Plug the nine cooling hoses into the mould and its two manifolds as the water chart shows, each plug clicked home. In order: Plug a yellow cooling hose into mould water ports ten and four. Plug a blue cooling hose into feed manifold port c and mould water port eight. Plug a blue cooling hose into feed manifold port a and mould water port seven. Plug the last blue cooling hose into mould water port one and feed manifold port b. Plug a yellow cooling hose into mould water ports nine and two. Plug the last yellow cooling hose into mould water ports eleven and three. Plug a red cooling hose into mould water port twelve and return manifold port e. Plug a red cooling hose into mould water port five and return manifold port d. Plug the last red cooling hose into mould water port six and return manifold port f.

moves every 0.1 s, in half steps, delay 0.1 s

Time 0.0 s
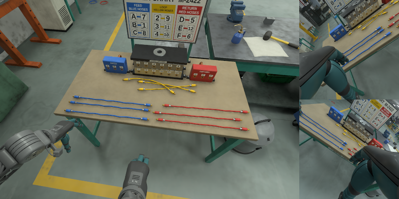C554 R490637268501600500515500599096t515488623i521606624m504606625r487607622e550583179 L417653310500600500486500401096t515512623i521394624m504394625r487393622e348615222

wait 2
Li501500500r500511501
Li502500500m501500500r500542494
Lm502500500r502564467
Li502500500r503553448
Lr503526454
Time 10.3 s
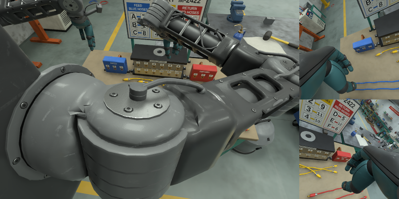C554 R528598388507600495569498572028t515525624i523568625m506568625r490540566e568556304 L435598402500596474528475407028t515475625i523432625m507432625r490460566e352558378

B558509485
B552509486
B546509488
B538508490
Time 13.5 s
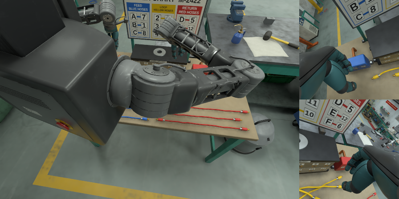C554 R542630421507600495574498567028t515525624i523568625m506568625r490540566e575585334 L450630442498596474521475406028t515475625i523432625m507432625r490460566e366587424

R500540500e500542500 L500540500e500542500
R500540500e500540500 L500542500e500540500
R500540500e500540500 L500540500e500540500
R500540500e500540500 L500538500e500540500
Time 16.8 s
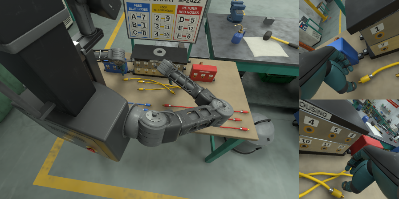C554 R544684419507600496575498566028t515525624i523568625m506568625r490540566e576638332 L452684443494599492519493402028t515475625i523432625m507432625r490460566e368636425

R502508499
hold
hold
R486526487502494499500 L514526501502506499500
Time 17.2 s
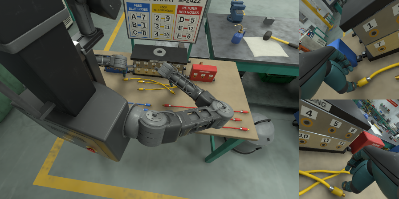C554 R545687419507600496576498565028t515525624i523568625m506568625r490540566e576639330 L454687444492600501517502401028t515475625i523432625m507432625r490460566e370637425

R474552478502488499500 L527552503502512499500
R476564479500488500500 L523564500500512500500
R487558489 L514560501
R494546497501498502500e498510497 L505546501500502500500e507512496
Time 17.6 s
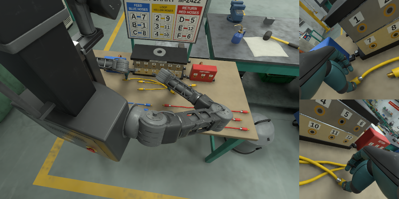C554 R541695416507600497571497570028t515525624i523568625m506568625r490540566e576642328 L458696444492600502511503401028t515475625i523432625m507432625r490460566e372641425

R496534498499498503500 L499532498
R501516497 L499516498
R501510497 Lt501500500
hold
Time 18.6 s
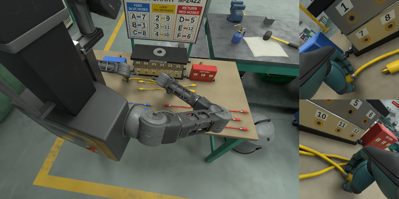C554 R540702415506600497570498571027t514525624i523568625m506568625r490540566e576643328 L459702445493600501510502401028t513475624i523433625m507433625r490460566e373643424

Rt501505500i500496500m500495500 Lt502495500i500504500m500505500
Ri500496500m500495500 Li500504500m500505500
Rt502505500i500496500m500494500 Li500504500m500505500
Rt502506500i500496500m500494500 Lt503494500i500504500m500506500
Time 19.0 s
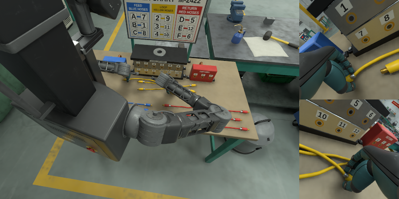C554 R540702415506600497570498571020t513527625i523562625m506561626r490540566e575643328 L459702444493600501510502401020t512474624i523438625m507439626r490460566e374643424

Rt502507499i500496500m500494499 L497510499501500502500t503493500i500504500m500506500
Rt502508499i500496500m500499499 Li500505500m499501500
Rt502503499i500495500 Lt503498499i500505500
Ri500495500 Li500505500
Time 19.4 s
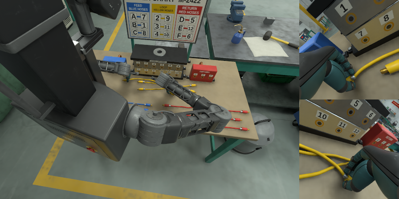C554 R540702415506600496570498571015t513527625i523558625m506557626r490540566e575643328 L459702444493600501510502400015t512473625i523443625m507443626r490460566e374643424

Ri500497500 Li500505500
Rt502510498i500499499m500497499r500500499 Lt503491499i500500499m500503499
Rt503517496i499498498m500495498r500500497 Lt503485497i499501498m500506497r500500498
Rt503521495i499496498m500494498 Lt503480496i499503498m500508497r500500497
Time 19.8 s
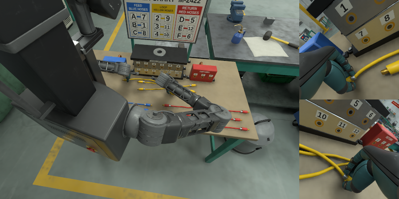C554 R540702415506600497570498571014t513526625i524555626m506557625r490540566e576643328 L459702445493600502510502401014t513474624i524447626m506443626r490460566e374643424

Rt503518495i499494498m500494497r500500497 Li499505498m500508496
R502502499i499494498r500500497 L496502500r500500497
R503466501501500497500 L497466502i499506498r500500497
R502424503501496497500m499493497r500500497 L499426503503502501500t503482495
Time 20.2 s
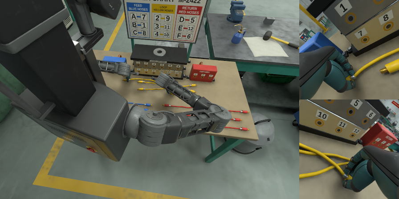C554 R540702415506600496570498571011t514530624i524556625m507557625r490540562e575643328 L459702444492600501510502400011t513471625i524446625m507443626r490460563e374643424

R502404511502480499500 L502406503502514499500m499509496r500500497e485456511
R499416514500462500500r500501497 L501416502500528500500e473450509
R496440516500450500500 L502438499500538500500r500499497
R492458518500444500500 L501458497500542500500
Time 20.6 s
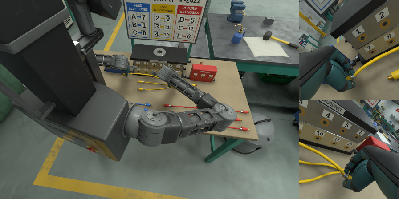C554 R540685417507600498560497580011t514530624i524556625m506557625r490541559e578637326 L459686445493600503500503400011t514470625i524446625m507443626r490460559e370635426

R493466520500442500500r500501498 L502468496500544500500
R491468521500442500500e511472480 L506466499500544500500r500499498
R491468521501442502500 L506468499497544499500
R491470521501442502500 L506472499499544498500
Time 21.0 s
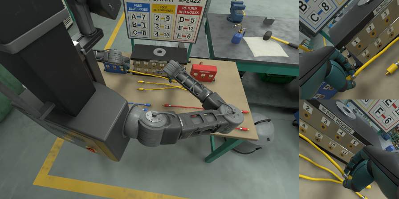C554 R538677421508600501522498598011t514530624i524556625m506557625r490542557e581632322 L459677444493600505469503405011t514470625i524445625m507443626r490458557e363630425

R487482521500440500500 L507480496499542498500
R484490521500440500500 L508490493500542500500
R484498521501442502500 L509498492500544500500
R484504521501442502500 L510504494499544498500e482492492
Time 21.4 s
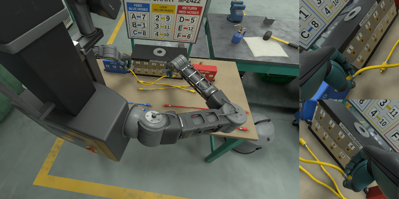C554 R535673426507600504479498598011t514530624i524556625m506557625r490542556e581629321 L461673443495600506441502420011t514470625i524446625m507443626r490458556e356628423

R483514519500442500500 L511514496499542498500e483492494
R481520520500442500500 L511522496500542500500e485500495
R479532519500442500500 L514532497500544500500
R478540517500440500500 L516540500499544498500
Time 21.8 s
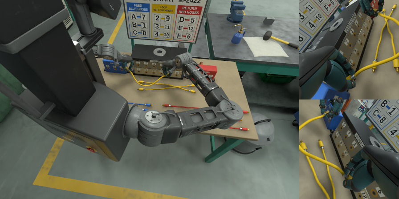C554 R532675430504600506441498581011t514530624i524556625m506557625r490542556e579631327 L463676442497600507418502442011t514470625i524446625m507443626r490458556e353627422

R476546518500440500500 L517546502499544498500
R476546518500442500500 L517546502500542500500
R475544517502442499500 L520546502500542500500
R477544516502444499500 L520544502500542500500
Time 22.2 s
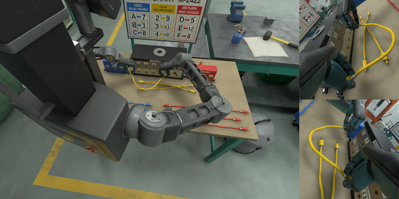C554 R527684434501600506413498549011t514530624i524556625m506557625r490542556e574637337 L467685442500600507404502471011t514470625i524446625m507443626r490458556e354630422

R477538513500452500500 L517536502499536498500
R483528510500464500500e471510542 L511528503500528500500
R490516506500480500500e485500522 L505516501500516500500
R498506501500492500500
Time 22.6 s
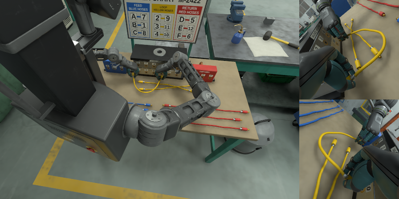C554 R522692437498600507401497516011t514530624i524556625m506557625r490542556e567641347 L471692443502600506400502497011t514470625i524446625m507443626r490458556e358633423

L502500499
hold
L500500500
hold
R501500502502500499500
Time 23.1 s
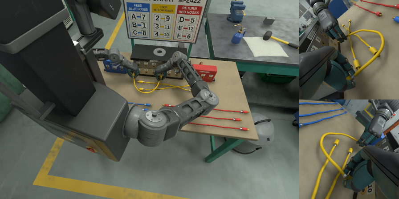C554 R522693437498600507401497512011t514530624i524556625m506557625r490542556e566641348 L471693443502600506400502500011t514470625i524446625m507443626r490458556e359633423

R501502506503492498500
R503502510505486497500
R503500512
R502500511
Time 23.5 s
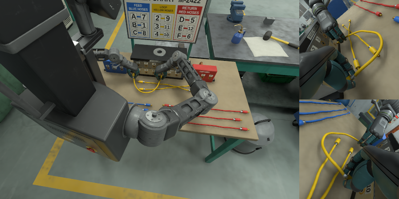C554 R522693438499600509400498506011t514530624i524556625m506557625r490542556e565641350 L471693442502600506400502499011t514470625i524446625m507443626r490458556e359633423

R501500509502500499500
R501500509
R503500512
R503498514
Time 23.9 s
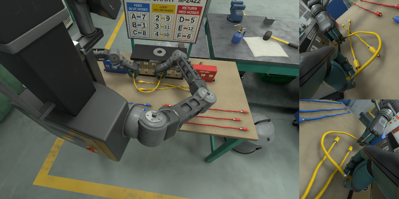C554 R522693440499600510400499506011t514530624i524556625m506557625r490542556e564641351 L471693442502600506400502499011t514470625i524446625m507443626r490458556e359633423

R504496511506500499500
R503496510513500499500
R501498506515500498500
R501498506515500498500
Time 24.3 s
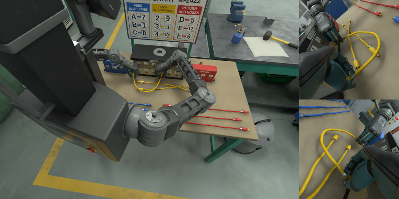C554 R523693442500599515400499505011t517531624i524556625m506558625r490542556e564641351 L471693442502600506400502500011t514470625i524446625m507443626r490458556e359633423

R502498508512500497500
R503496510512500497500
hold
R504496507
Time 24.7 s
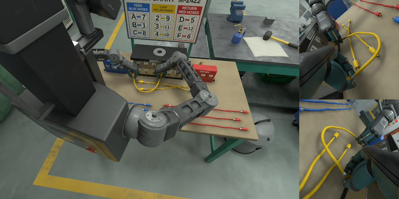C554 R523693443501597523400500505011t518532624i524557626m506558626r490542556e566642349 L471693442502600506400502499011t514470625i524446625m507443626r490458556e359633423

hold
hold
R506498506503498501500t498519494i497490496m500490495r500501500
R506498503504496500500t500532486i496483492m499483491r500500501
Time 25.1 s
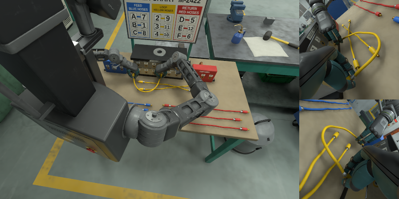C554 R523693443501597524400500505011t518532624i524557626m506558626r490542556e566642348 L471693442502600506400502499011t514470625i524446625m507443626r490458556e359633423

R506498503t503544476i495476488m498477486
R506498506503498501500t503544475i495476488m498476486
R507496512503496501500r500501499
R510494517502494499500
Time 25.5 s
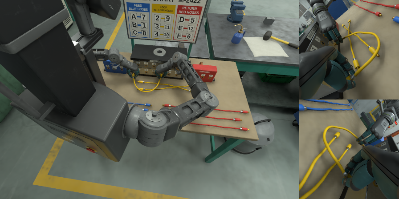C554 R523693443500597525400499502009t518534624i524557625m506558626r490542557e566642348 L471693442502600506400502499011t514470625i524446625m507443626r490458556e359633423

R509494516502496499500t504544474i495475488m499475486
hold
hold
hold
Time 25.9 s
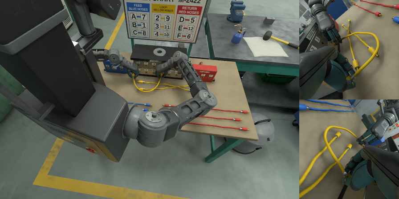C554 R524693443499597525400500499008t518535623i524558626m506559626r490543556e565642349 L471694442502600506400502499011t514470625i524446625m507443626r490458556e359633423

R508492514504500500500
R509492516506500499500
R511492519508500498500
R512490525511502498500t503543474i494473486m498473484
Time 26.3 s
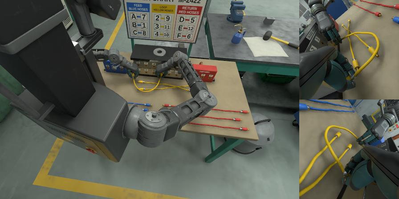C554 R524693443499596527400500498008t519535623i524558626m506559626r490543556e565642349 L471694442502600506400502499011t514470625i524446625m507443626r490458556e359633423

R513488527
R515488526508502498500
R513490523506502499500
hold
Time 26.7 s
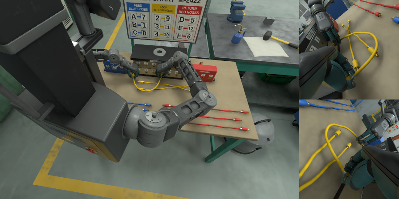C554 R524693445500596530400500497008t520535623i526558626m507559627r490543556e565642349 L471694442502600506400502499011t514470625i524446625m507443626r490458556e359633423

hold
hold
R506494510502502499500
R503498501502500499500t502543476i493475489m497473485
R503500501t500533484i494481492m498481489r500499502
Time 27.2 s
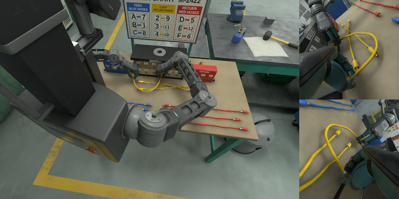C554 R524693445499595530400500498008t520535623i526558626m507559627r490543556e565643349 L471694442502600506400502499011t514470625i524446625m507443626r490458556e359633423

R503500501t497510496i498497497m499497495r500497506e503496498
Rt496492500i500509499m500508498r500499507e503492501
Rt497489501i501510499m501509499r500499506
Rt497488501i500509500m501508500r500499505
